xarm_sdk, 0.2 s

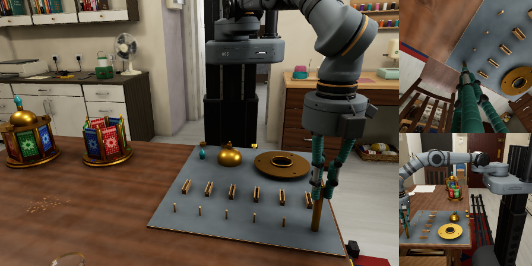R 698 170 111, 0 0 -100, -37 -93 0, 14. Base. Camera 1176 -21 430, -92 -10 -37, -9 100 -4
arm.set_servo_cartesian([698.4, 170.0, 110.6, -180.0, -0.2, -21.5])
arm.set_gripper_position(92)
base.move(0.0, 0.0, 0.0)

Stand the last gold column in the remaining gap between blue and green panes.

arm.set_servo_cartesian([698.6, 169.9, 110.6, -180.0, -0.2, -21.5])
arm.set_gripper_position(0)
base.move(0.0, -0.2, 0.0)
